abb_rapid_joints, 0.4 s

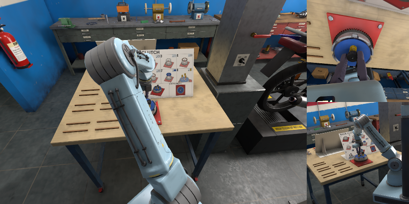R joints -7 35 -50 102 13 67 119, 498 -232 107, 1 -1 -100, -23 -97 1, 25. Torso joints 455. Head -40 42. Camera 4 130 610, 57 -48 -67, -64 -76 0
MoveAbsJ [-6.5,35.1,-49.9,102.2,13.1,66.7,119.2], vmax, fine, tool0;
g_MoveTo 24.6;
Set_torso [455.5];
Set_head [-40.1,42.0];

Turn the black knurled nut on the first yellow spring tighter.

MoveAbsJ [-15.4,41.9,-65.3,103.7,21.9,74.3,157.0], vmax, fine, tool0;
g_MoveTo 35.0;
Set_head [-40.0,42.0];
